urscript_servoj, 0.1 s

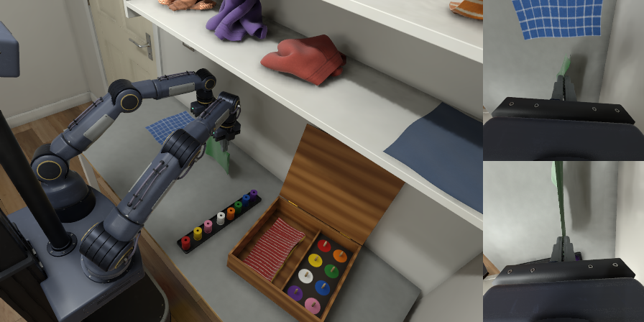R joints -18 59 3 42 -21 86 -57, 626 -52 968, 0 0 -100, 99 -17 0, 2. L joints -19 62 -19 35 -3 88 91, 654 115 968, 0 0 -100, 99 -15 0, 2. Torso joints 473. Base. Camera -26 -728 1835, 53 47 -70, 73 -68 10
servoj([-0.3219, 1.0365, 0.0515, 0.7406, -0.3735, 1.4930, -1.0010]) # right
rq_move(251) # right
servoj([-0.3231, 1.0834, -0.3248, 0.6030, -0.0556, 1.5317, 1.5822]) # left
rq_move(251) # left
set_torso([0.473])
set_base([0.000, 0.000, 0.0000])

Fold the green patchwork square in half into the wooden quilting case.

servoj([-0.3639, 0.9826, 0.0385, 0.8072, -0.3560, 1.4933, -0.8712]) # right
rq_move(248) # right
servoj([-0.3152, 1.0577, -0.3134, 0.5921, -0.0699, 1.5657, 1.4804]) # left
rq_move(248) # left
set_base([0.000, 0.000, 0.0002])
